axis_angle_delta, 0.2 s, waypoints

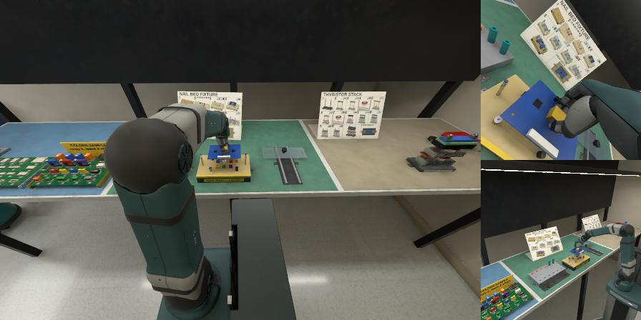R -2 -512 162, -9 0 -100, -2 -100 0, 22, tips 16 28 124, 22 64 126, 4 65 125. Base. Head -92 43. Camera -63 90 648, -2 -73 -68, -100 3 0

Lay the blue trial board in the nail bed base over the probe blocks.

position: 0.4 -0.1 -1.8; rotation: -0.71 0.02 0.71 0.7; gripper: 0.7; thumb: 0.1 1.1 -0.3; index: -0.1 -0.8 -0.2; middle: 0.0 -0.2 -0.1
base: 0.0 0.0 0.0
